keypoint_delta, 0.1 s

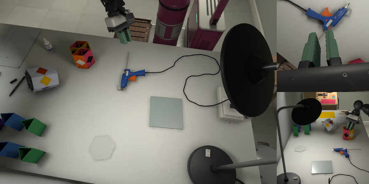R -40 521 518, 30 86 -41, -71 -9 -70, 13. Camera 1485, 2 89 46, 100 -3 0

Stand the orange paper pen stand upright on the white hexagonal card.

R449515524506491485502492489
